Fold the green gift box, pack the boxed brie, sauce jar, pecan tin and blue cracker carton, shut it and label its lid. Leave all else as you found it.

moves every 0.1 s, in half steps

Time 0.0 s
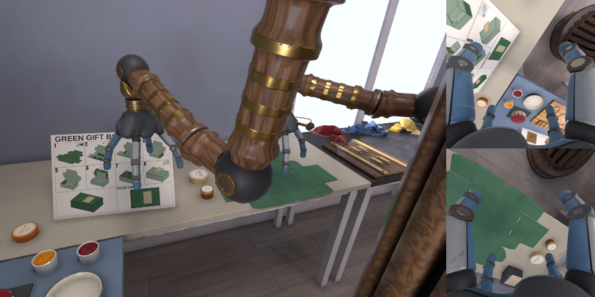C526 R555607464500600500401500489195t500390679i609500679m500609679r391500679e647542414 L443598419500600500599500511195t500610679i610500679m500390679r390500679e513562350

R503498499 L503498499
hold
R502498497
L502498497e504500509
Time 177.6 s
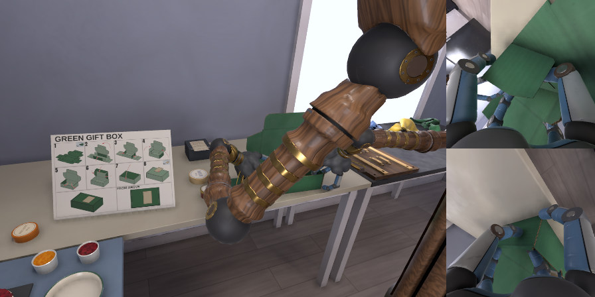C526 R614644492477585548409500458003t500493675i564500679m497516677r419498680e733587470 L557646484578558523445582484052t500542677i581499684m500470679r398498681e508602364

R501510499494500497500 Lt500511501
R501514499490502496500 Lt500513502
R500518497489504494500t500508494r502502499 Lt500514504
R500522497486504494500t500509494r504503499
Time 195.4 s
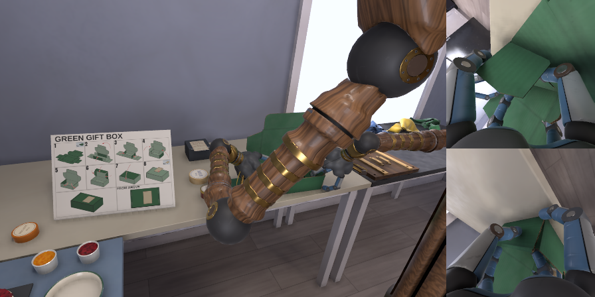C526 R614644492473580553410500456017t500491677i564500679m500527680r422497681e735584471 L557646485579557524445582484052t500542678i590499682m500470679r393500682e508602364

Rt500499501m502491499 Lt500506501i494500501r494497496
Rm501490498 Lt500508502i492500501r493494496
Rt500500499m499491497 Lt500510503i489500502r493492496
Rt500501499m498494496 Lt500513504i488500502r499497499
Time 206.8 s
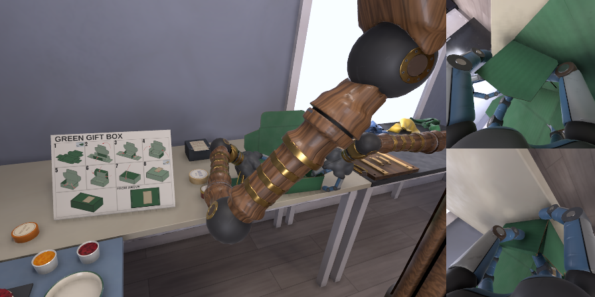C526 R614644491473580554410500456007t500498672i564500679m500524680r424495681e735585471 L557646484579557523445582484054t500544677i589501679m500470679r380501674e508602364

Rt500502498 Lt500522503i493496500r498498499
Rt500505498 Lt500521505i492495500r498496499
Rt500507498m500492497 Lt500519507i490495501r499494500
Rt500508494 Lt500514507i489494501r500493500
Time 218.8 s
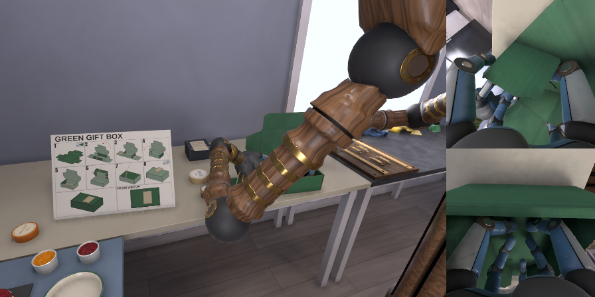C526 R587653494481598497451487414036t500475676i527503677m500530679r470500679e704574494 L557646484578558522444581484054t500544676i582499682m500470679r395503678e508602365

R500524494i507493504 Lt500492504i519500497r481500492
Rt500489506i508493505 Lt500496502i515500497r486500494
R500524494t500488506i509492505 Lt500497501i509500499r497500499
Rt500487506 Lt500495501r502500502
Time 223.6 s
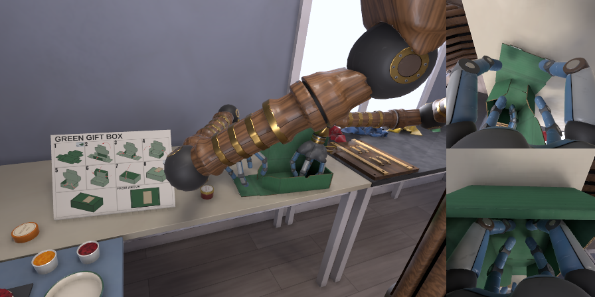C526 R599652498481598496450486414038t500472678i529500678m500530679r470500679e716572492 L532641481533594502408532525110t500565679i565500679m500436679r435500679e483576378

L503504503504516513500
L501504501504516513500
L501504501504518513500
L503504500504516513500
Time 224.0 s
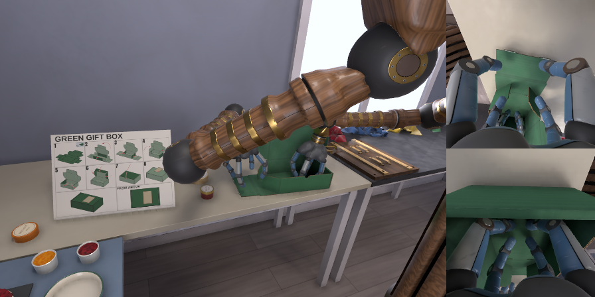C526 R599652498481598496450486414038t500472678i529500678m500530679r470500679e716572492 L532642481524597502410522538110t500565679i565500679m500436679r435500679e481573381

Rt500484505i525497508 L503504500504516513500
L503502503504518513500
L503504503504516513500
Ri526497508 L503504500503514511500
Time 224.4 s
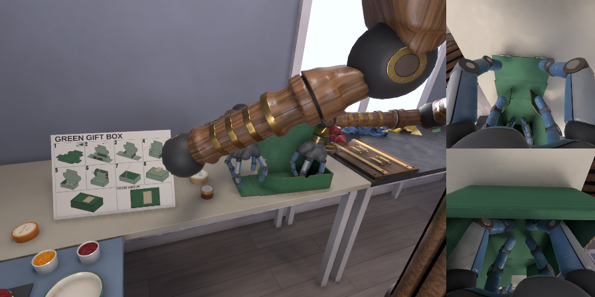C526 R599652498481598495450486414039t500471677i529500678m500530679r470500679e716572492 L532644481515599502414512550110t500565679i565500679m500436679r435500679e480570384

Rt500485506 L506502500503510508500
L518502504503506506500
L535502507e506500525
Ri527497509 L551502511
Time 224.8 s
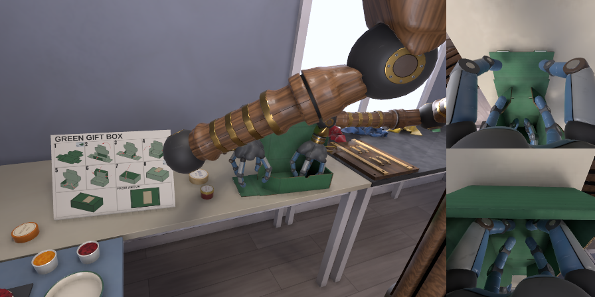C526 R599652498481598495450486414039t500471678i529500678m500530679r470500679e716572492 L537644483512599503416509553110t500565679i565500679m500436679r435500679e480569388

L562502514
Rt500486506 L566502516
Ri528497509 L566502516
L568502514m499498500r499500499
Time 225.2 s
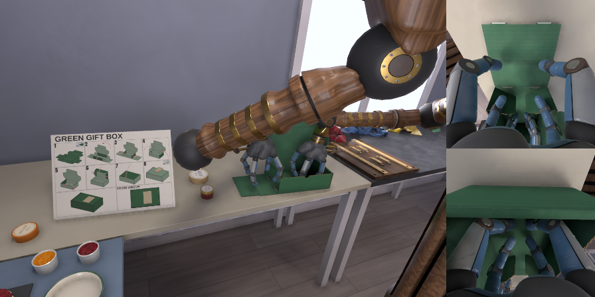C526 R599652498481598495450486414039t500471678i529500678m500530679r470500679e716572492 L550644486512599503416509553107t500565679i565500679m502438679r437501679e485572396

Rt500486506 L569502513r498499499
L559502511m498496500
Ri529497508 L541500510500500500500r496499500
Ri529496508 L501498501m500497500
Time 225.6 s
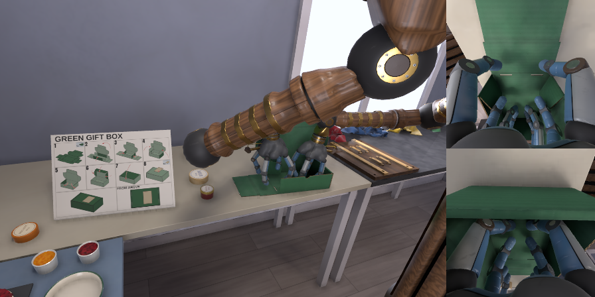C526 R599652498481598495450486414038t500472678i529501678m500530679r470500679e716572492 L561645488512599503416509553110t500565679i565500679m499435679r436499678e490574403

L462498490m500497500
Ri530495508 L432498483
L419496481m501499501
L415496480r499501501
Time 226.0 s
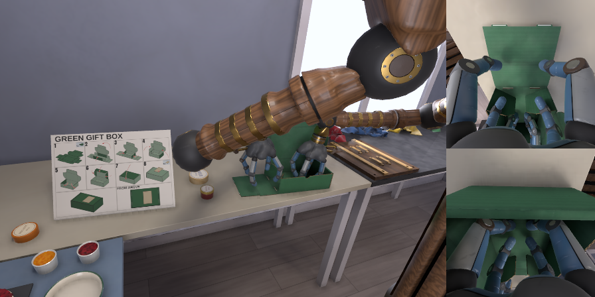C526 R599652498481598496450486414038t500472678i529501678m500530679r470500679e716572492 L545644485513599503416509553112t500565679i565500679m499433679r434499679e485572394

L417496481m501501500r500501500
Ri531495508 L431496484r501501501e476478465
L448494487m500502500r502500500
L472496494m500501500
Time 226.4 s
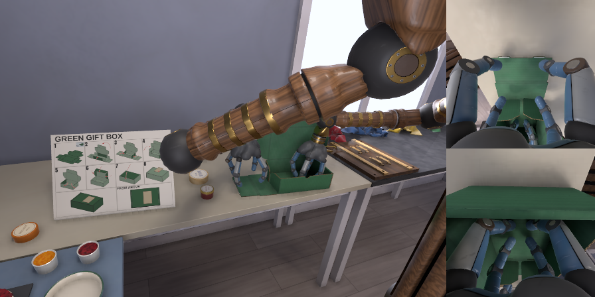C526 R599652498481598496450486415038t500472678i529500679m500530679r470500679e716572492 L531643481513599503416509553111t500565679i565500679m500435679r435500679e479568385

hold
Ri532495508 L503500500
hold
L501498499500498500500t500497500i497500500m500503500r503500500
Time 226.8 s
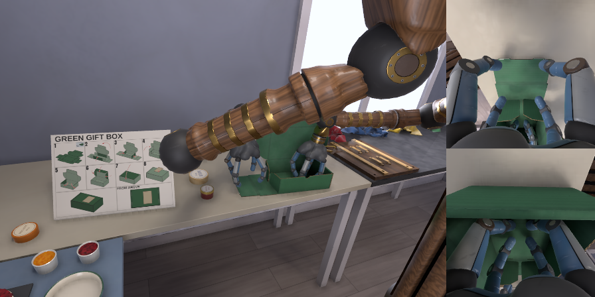C526 R599652498481598496450486415038t500472678i529501678m500530679r470500679e716572492 L531643481513599503416509553110t500565679i565500679m500435679r435500679e479568385

Ri532494508 L500498500497492494500t500496499i495500499m500505499r505500499
L497496500496486490500t500485497i479500496m500521496r521500496
Ri533494508 L494494500496482484500t500497500i497500500m500503500r503500500
L494494500494478480500t500490499i486500498m500514498r514500498
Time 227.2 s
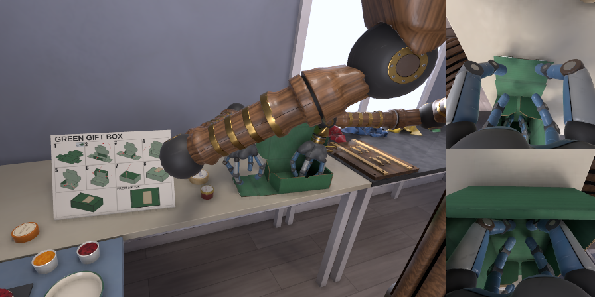C526 R599652498481598496450486415038t500472678i529500679m500530679r470500679e716572492 L530642481522598502411519542090t500556678i553500678m500446678r447500678e480570382

L494494500493474479500t500505502i508500502m500492502r492500502
L494494500493474479500t500504501
Ri534494508 L493494499493476482500
L494492500493474482500
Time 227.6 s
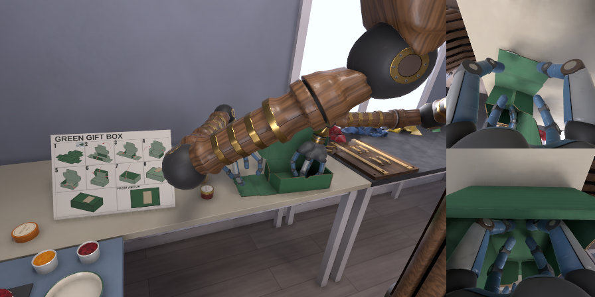C526 R599652498481598496450486415038t500472678i529500679m500530679r470500679e716572492 L529641481536593503409535523099t500559679i559500679m500441679r441500679e482574378

L494492500493474479500
L493494499493476479500
Ri535494508 L494494497494476480500
L494492500494474480500
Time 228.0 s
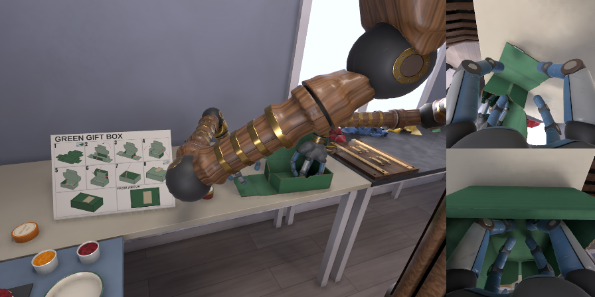C526 R599652498481598496450486415038t500472678i529500679m500530679r470500679e716572492 L527639481550586507413550503099t500559679i559500679m500440679r441500679e485579373

L494494500493474479500
Rt500485505i535494508 L494496500494476480500e510516482
L497502500494478483500
L499510499494482486500
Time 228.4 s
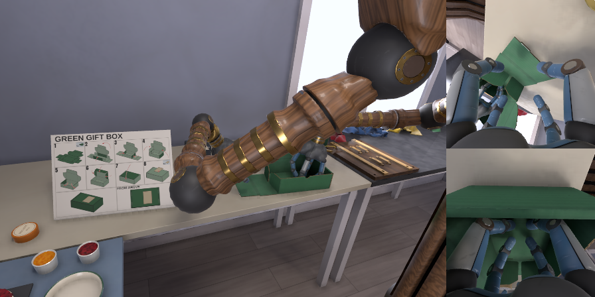C526 R599652498481598496450486415039t500471678i530499678m500530679r470500679e716572492 L526639481560579513423562485100t500559679i559500679m500440679r441500679e487583368

L503522500497490492500
Rt500486505 L504530501
L504520501
hold
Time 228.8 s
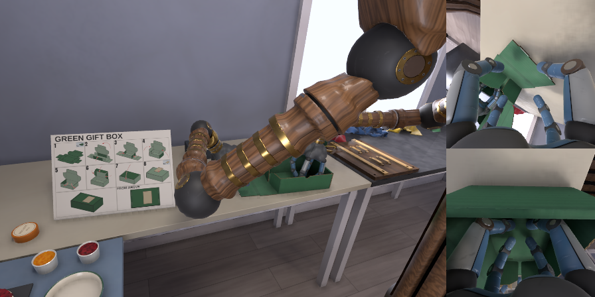C526 R599652498481598495450486415039t500471678i530500678m500530679r470500679e716572492 L527643481562577514425564483100t500559679i559500679m500440679r441500679e490587367

hold
Rt500487505
Ri535495509 L503500500
L506510500
L508516500
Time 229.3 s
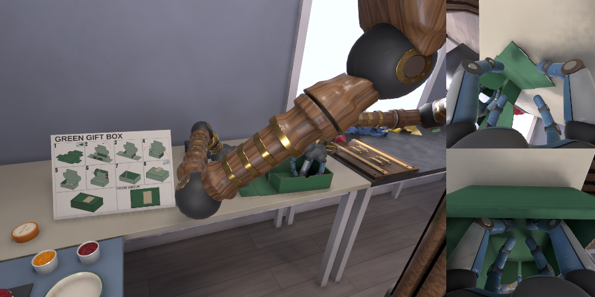C526 R599652498481598495450486415039t500471678i530499678m500530679r470500679e716572492 L527645481562577514425563483099t500559679i559500679m500440679r441500679e491587367

L514512503
L520504506t500502500
Ri534496509 L523502506
L523502506t500504501
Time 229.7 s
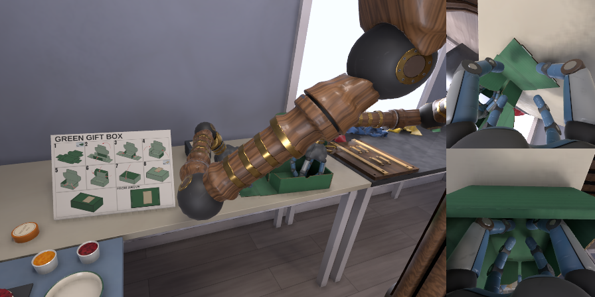C526 R599652498481598495450486415039t500471678i530499678m500530679r470500679e716572492 L530645482561578514424563482098t500558678i559500679m500440679r441500679e492588368

Rt500488505 L517496503t500505501
L514490503
L511480503
L511470503e493492501
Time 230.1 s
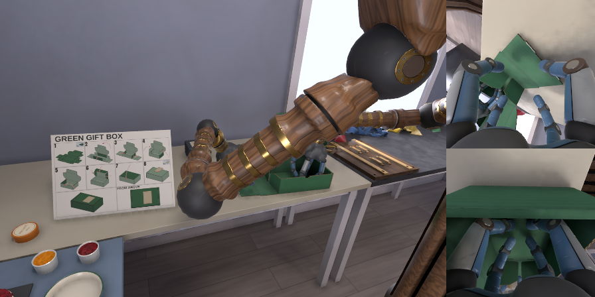C526 R599652498481598495450486415039t500471678i530500678m500530679r470500679e716572492 L532642482561578514424563482105t500565679i559500679m500440679r441500679e491588368

L514464503t500497500e492488503
L518462504t500495500e493492504
L525464506t500493499e496496507
L533468507t500491499e499498510
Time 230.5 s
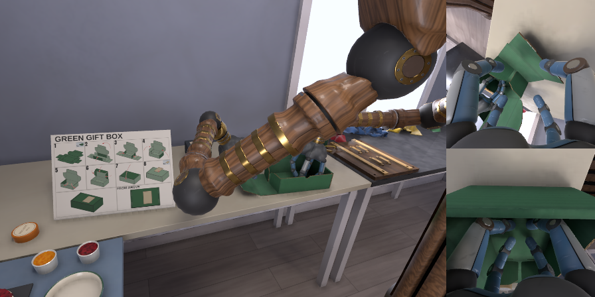C526 R599652498481598495450486415039t500471678i530500678m500530679r470500679e716572492 L534634483560578514424562482107t500566680i559500679m500440679r441500679e489585369

L538472507t500490499e503500511
Ri533496509 L542476509t500489499e506504511
L540486509t500488499e507508510
Rt500488505i533497509 L537494509501500493500t500490499e510510507
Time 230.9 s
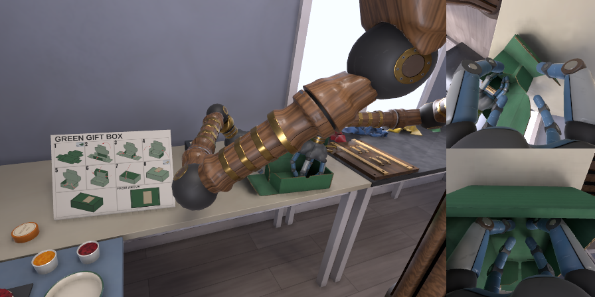C526 R599652498481598496450486415039t500471678i530499679m500530679r470500679e716572492 L540629484559579514423561482095t500555678i559500679m500440679r441500679e488584371

L525500506
Rt500489505 L514504503t500501501
Lt500505502
Ri533497509 Lt500508502
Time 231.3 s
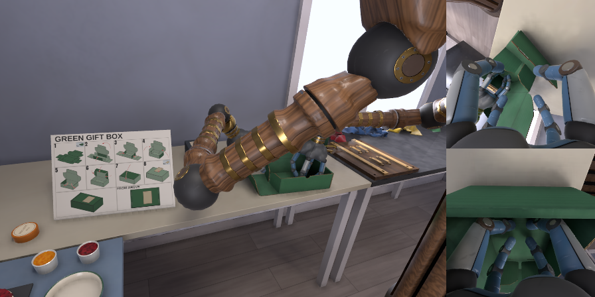C526 R600652498481598496450486415039t500471678i530500679m500530679r470500679e716572492 L542628485561578514424562482090t500550677i559500679m500440679r441500679e489584372

Lt500510503
Lt500511503
Lt500512503
Lt500512503
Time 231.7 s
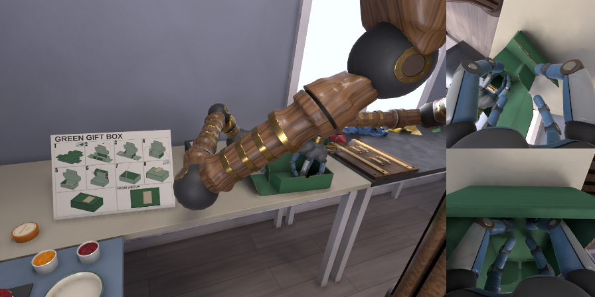C526 R600652498481598496450487415039t500471678i530500679m500530679r470500679e716572492 L542628485560578514424562482095t500555678i559500679m500440679r441500679e489584372

L494510497t500512503
L476514493t500511503
Rt500488505i532497509 L462528490t500509502
L453538490t500502500
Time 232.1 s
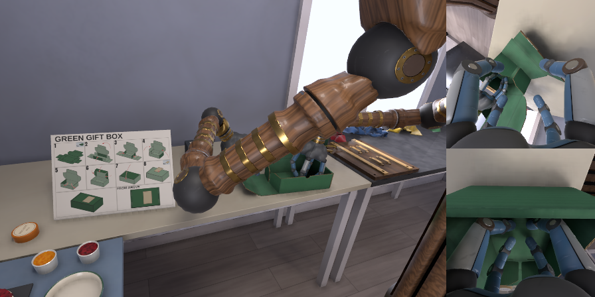C526 R600652498481598496450486415038t500472678i530500679m500530679r470500679e716572492 L535633483561578514424563482107t500567681i559500679m500440679r441500679e489585370

Ri532497509 L459548490t500497499
L475554494t500494499e507510493
L496546499t500494499e507508501
L513532501t500496499
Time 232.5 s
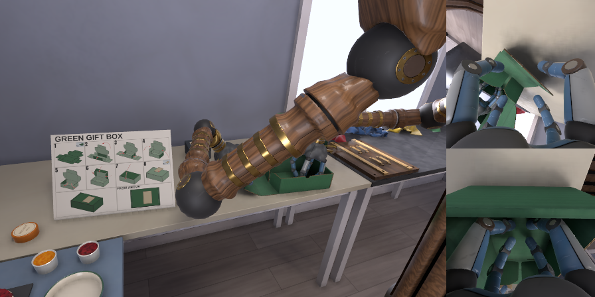C526 R600652498481598496450486415039t500472678i530500679m500530679r470500679e716572492 L530643482562577514425564482101t500561680i559500679m500440679r441500679e491587368

L525516506
L530504507
L540500509
Ri532498509 L549500510
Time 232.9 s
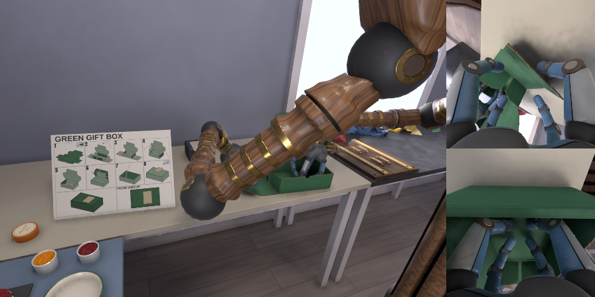C526 R600652498481598496450486415039t500472678i530500679m500530679r470500679e716572492 L538644484562577515425564482100t500560679i559500679m500440679r441500679e493589369

L554496511
L552488513
L545470511e497496517
L537454509t500499500e490488516
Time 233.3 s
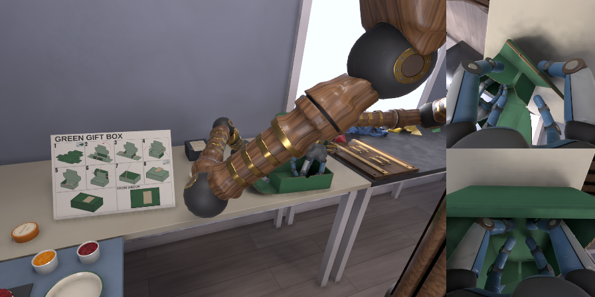C526 R600652498481598495450486415039t500472678i530500679m500530679r470500679e716572492 L548640486561578515425563482103t500563679i559500679m500440679r441500679e494590372

L533448507e490490516
Rt500488504 L538448507t500496500e494492520
L547454510t500495500
L551460511t500495499
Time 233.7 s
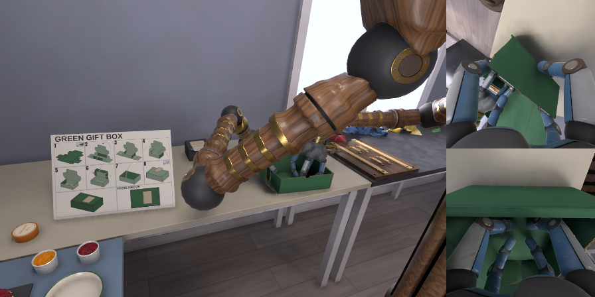C526 R599652498481598495450486415039t500471678i530499679m500530679r470500679e716572492 L556629488561578515424563482101t500561679i559500679m500440679r441500679e493588376

L547470510t500496499
L540480509t500497499
L525488506
hold
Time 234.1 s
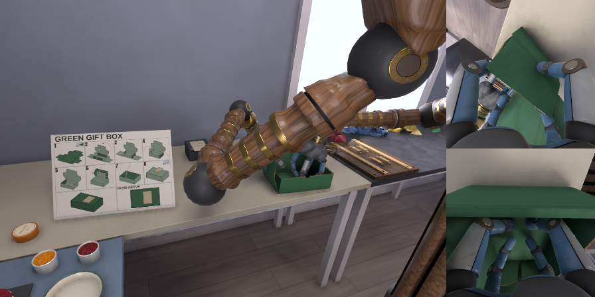C526 R599652498481598495450486415039t500471678i530499679m500530679r470500679e716572492 L562625489561578514424563482100t500560679i559500679m500440679r441500679e493588380

Ri533499509 Lt500497500
L503500500
L501498501t500499500i502500500m500498500r498500500
L486486497r497501500
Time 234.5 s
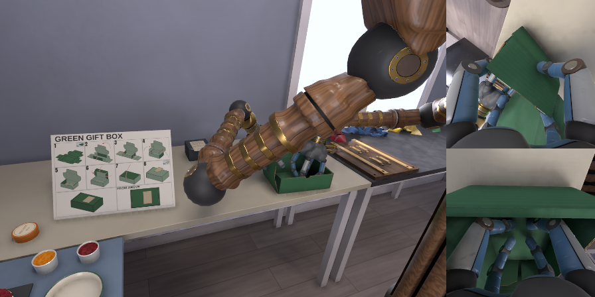C526 R599652498481598495450486415039t500471678i530500679m500530679r470500679e716572492 L562624489562577514425563482101t500560679i560500679m500440679r440500679e493588380

L469468491t500500499r496501500
L459458490t500501500
L459458490r499500500e475474491
L458460491
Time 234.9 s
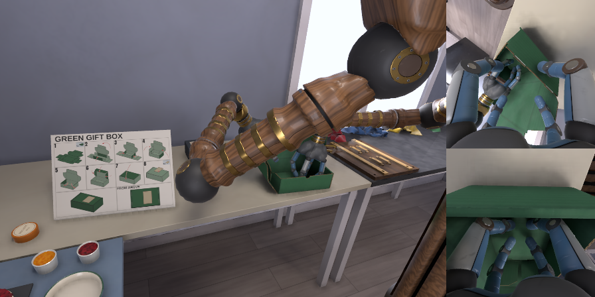C526 R599652498481598495450486414039t500471678i530500679m500530679r470500679e716572492 L552616487562577515425563482103t500561679i561500679m500439679r437500679e489584377

Ri533499509 L458460491r501500500
Rt500489505 L473472493
Lt500501500
hold
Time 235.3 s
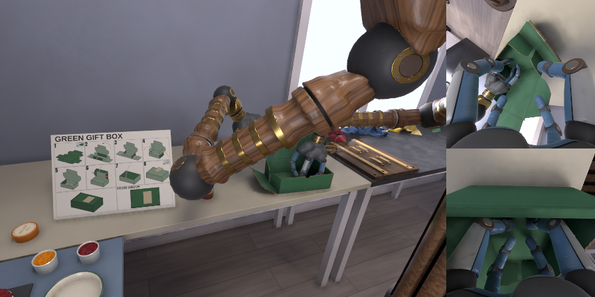C526 R600652498481598495450486415039t500471678i530500679m500530679r470500679e716572492 L547611486562577515425564482103t500561679i561500679m500439679r438500679e486580376

Rt500489504i533500508
hold
hold
Lt500481501i509500500m500511501r483500500
Lt500490505m500508503
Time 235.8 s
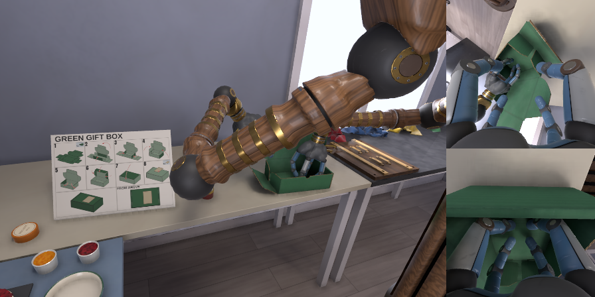C526 R600652498481598495450486415039t500471678i530500679m500530679r470500679e716572492 L547611486562577515425564482090t500553680i565500679m500443680r430500679e486580376

Ri532499509 Lt500489505m500508503r485500500
Lt500485501m500508502
Lt500479498m500508502r495499500
Lt500477495m500509501r495499499
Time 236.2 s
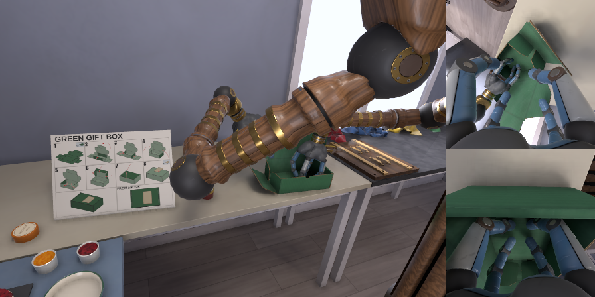C526 R600652498481598495450486414039t500471678i530500679m500530679r470500679e716572492 L547611486562577515425564482062t500533682i570500679m500452683r420500679e486580376

Lm500511500r494498499
Lm500513499r496498499
Lm500513498r499498499
Lt500499500m500513497r502499499
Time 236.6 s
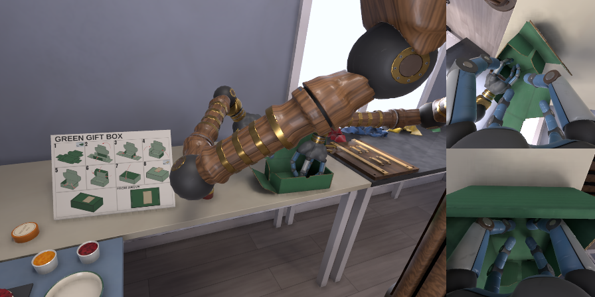C526 R600652498481598495450486414039t500471678i530500679m500530679r470500679e716572492 L547611486562577515425564482037t500523679i570500679m500466682r417499678e486580376

Lm500513497r505500500
Lr507501501
Lr508502502
Lr503501501
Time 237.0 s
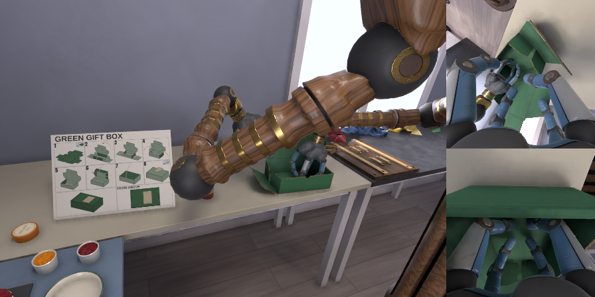C526 R600652498481598495450486414039t500471678i530500679m500530679r470500679e716572492 L547611486562577515425564482026t500522679i570500679m500477679r425500679e486580376

Lr498500500
Lr496500500
Lr496500500
Lr494499500
L504500501r493499499
Lr493498499
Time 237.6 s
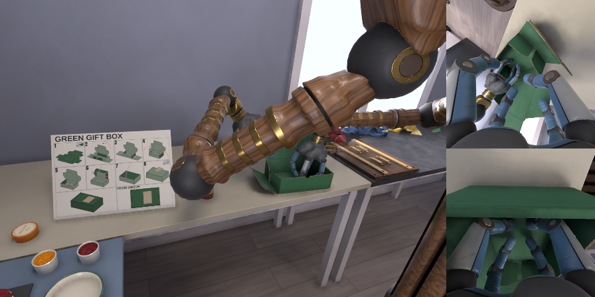C526 R600652498481598495450486414039t500471678i530500679m500530679r470500679e716572492 L548611486562577515425564482025t500522679i570500679m500477679r419500679e486580376

L493504493504498501500r495498499
Ri531498509 L476510479511492500500r499498499
L460516466517486500500r503500500
L452520460520482503500r505501501e530536400
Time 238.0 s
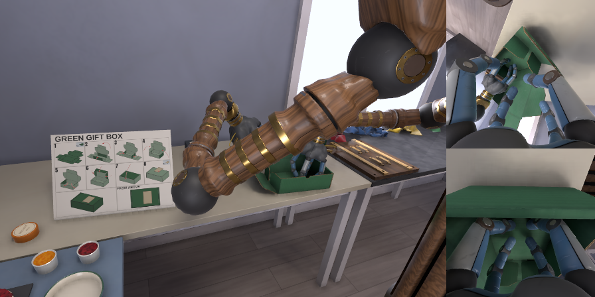C526 R600652498481598495450486414039t500471678i530500679m500530679r470500679e716572492 L542613482560576524426565483025t500522679i570500679m500477679r416498678e489586364

L449522457521482504500e534532395
L448522459521482504500e526512390
L448522459523482503500r501501500e510486388
L446536460520484500500e513484397
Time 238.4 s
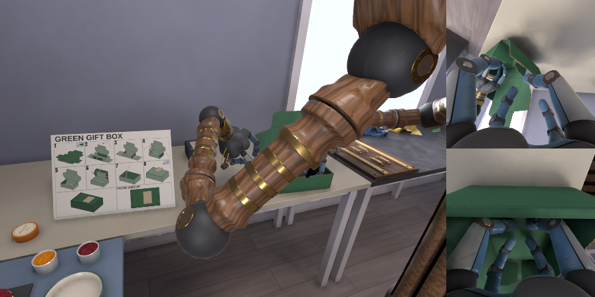C526 R600652498481598495450486415039t500471678i530500679m500530679r470500679e716572492 L530618474553571546427566484025t500522679i570500679m500477679r420500679e495588339

Ri531499509 L446560466513488493500e534508424
L456580479510492487500e547528459
L486592494507498484500e533524485
L518580504501500487500e497496500
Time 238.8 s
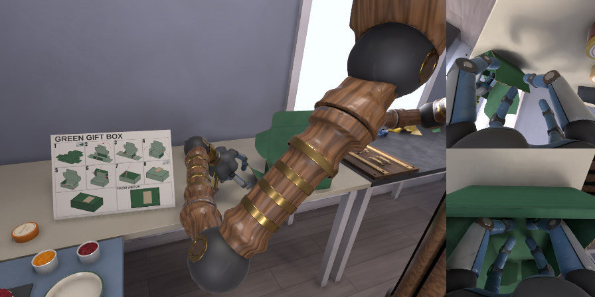C526 R600652498481598495450486414039t500471678i530500679m500530679r470500679e716572492 L522635469556561555434574486025t500522679i570500679m500477679r420500679e503592328

L545550511500500492500e469474503
L561520513e456464504
L565496511e448454510
L564478513m500500499e452456514
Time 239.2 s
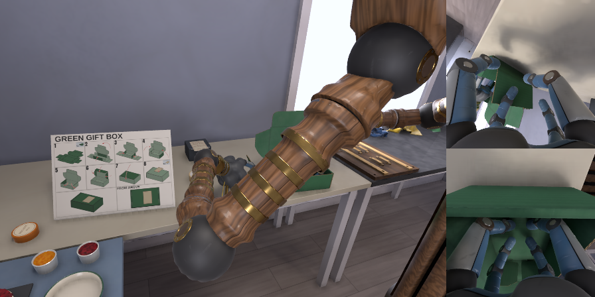C526 R600652498481598495450486414039t500471678i530500679m500530679r470500679e716572492 L533641472559559556437576486025t500522679i570500679m500478679r420500679e495585330

L562468514e472476517
Rt500490505 L561468513m501500499e490494516
L562472514m501499500e497504517
L565478514m501498501e501510521
